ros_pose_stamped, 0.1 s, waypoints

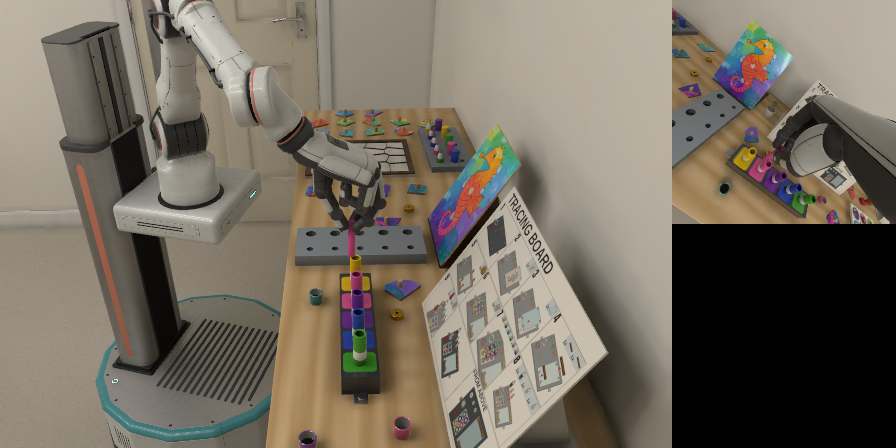R 584 -327 209, 4 3 -100, 91 41 5, 1, tips 22 55 176, 34 77 178, 9 78 178, -14 61 79, -31 60 73. Base. Camera 833 -1225 766, -25 82 -52, 96 28 -2
pose: {position: {x: 0.5837, y: -0.3267, z: 0.2088}, orientation: {x: 0.542, y: 0.840, z: 0.024, w: 0.011}}
gripper: {position: 0.0013}
thumb: {thumb_x: 0.0215, thumb_y: 0.0546, thumb_z: 0.1759}
index: {index_x: 0.0340, index_y: 0.0769, index_z: 0.1778}
middle: {middle_x: 0.0087, middle_y: 0.0775, middle_z: 0.1778}
ring: {ring_x: -0.0140, ring_y: 0.0611, ring_z: 0.0792}
little: {little_x: -0.0312, little_y: 0.0596, little_z: 0.0726}
base: {forward: 0.0000, left: 0.0000, turn_left: 0.000}

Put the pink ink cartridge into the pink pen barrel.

pose: {position: {x: 0.5949, y: -0.3382, z: 0.2010}, orientation: {x: 0.547, y: 0.837, z: 0.019, w: 0.014}}
gripper: {position: 0.0000}
thumb: {thumb_x: 0.0223, thumb_y: 0.0646, thumb_z: 0.1727}
index: {index_x: 0.0329, index_y: 0.0727, index_z: 0.1768}
middle: {middle_x: 0.0081, middle_y: 0.0736, middle_z: 0.1759}
ring: {ring_x: -0.0142, ring_y: 0.0615, ring_z: 0.0789}
little: {little_x: -0.0301, little_y: 0.0586, little_z: 0.0730}
base: {forward: -0.0003, left: 0.0002, turn_left: 0.000}
